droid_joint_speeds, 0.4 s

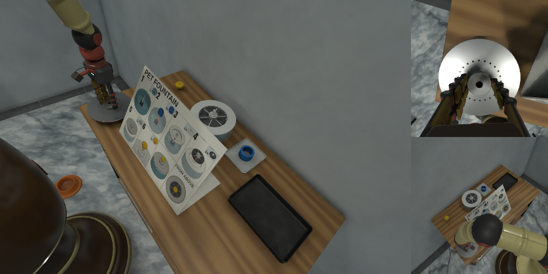R joints -12 30 38 91 0 20 12, 539 110 59, -1 0 -100, 0 -100 0, 49. Torso joints 327. Base. Camera 190 -510 687, 56 25 -79, 54 -83 12

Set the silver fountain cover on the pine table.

[0.00, 0.12, 0.05, -0.06, 0.00, -0.12, -0.01, 0.70, 0.000, 0.000, 0.000, 0.000]
